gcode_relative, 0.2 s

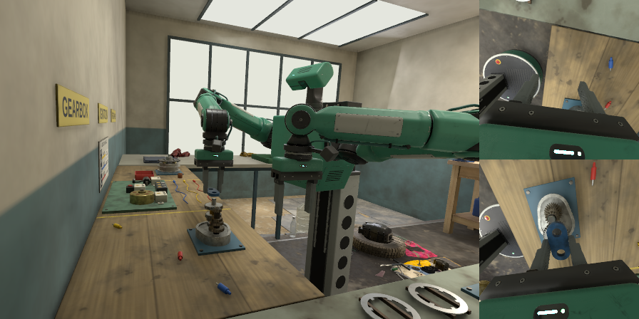R 564 124 162, 0 -1 -100, 99 -16 0, 33. L 474 399 171, 0 -1 -100, 99 -15 0, 71. Base. Camera 900 876 360, -49 -86 -12, -87 49 5

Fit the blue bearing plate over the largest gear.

T1 G91 G1 X-4.9 Y10.3 Z-1.3 A-0.2 B0.1 C0.7 S0.0
